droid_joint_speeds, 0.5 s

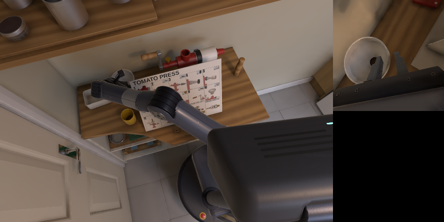R joints -51 68 37 -40 82 -76, 571 398 104, 46 -45 -77, -71 -71 -1, 30. Torso joints 570. Base. Camera -21 281 974, 41 -4 -91, -25 -97 -7

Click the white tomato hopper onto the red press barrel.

[0.05, 0.05, 0.01, -0.01, -0.07, 0.00, 0.73, 0.000, 0.000, 0.000, 0.000]
